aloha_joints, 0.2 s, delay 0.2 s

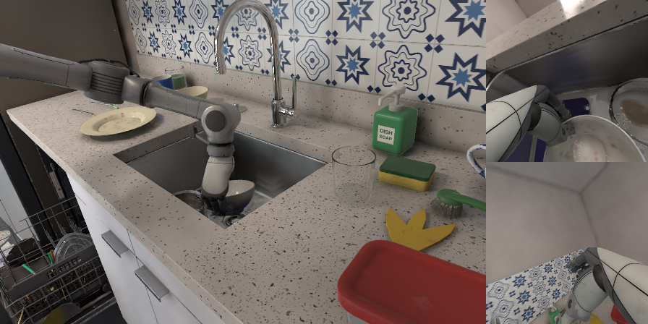R joints 98 51 -49 134 -142 87 -45, 518 54 1418, 50 76 -41, 84 -33 42, 104, tips 9 -10 133, 25 112 135, 7 113 135, -11 113 131. L joints 44 48 -52 59 -94 75 84, 617 339 814, 9 34 -94, 26 90 35, 0, tips 18 -45 133, 23 -60 135, 6 -59 134, -11 -53 130. Torso joints 805. Camera 769 -422 1345, -9 88 -47, 99 5 -11
[0.772, 0.841, -0.905, 1.028, -1.633, 1.310, 1.462, 0.00, 0.018, -0.045, 0.133, 0.023, -0.060, 0.135, 0.006, -0.059, 0.134, -0.011, -0.053, 0.130, 1.708, 0.886, -0.850, 2.343, -2.484, 1.520, -0.791, 1.00, 0.009, -0.010, 0.133, 0.025, 0.112, 0.135, 0.007, 0.113, 0.135, -0.011, 0.113, 0.131, 0.805]

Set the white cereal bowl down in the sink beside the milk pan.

[0.844, 0.796, -1.049, 0.897, -1.838, 1.293, 1.397, 0.00, 0.011, -0.077, 0.116, 0.021, -0.037, 0.123, 0.006, -0.052, 0.131, -0.011, -0.051, 0.129, 1.708, 0.886, -0.849, 2.344, -2.484, 1.520, -0.791, 1.00, 0.009, -0.010, 0.133, 0.025, 0.112, 0.135, 0.007, 0.113, 0.135, -0.011, 0.113, 0.131, 0.805]
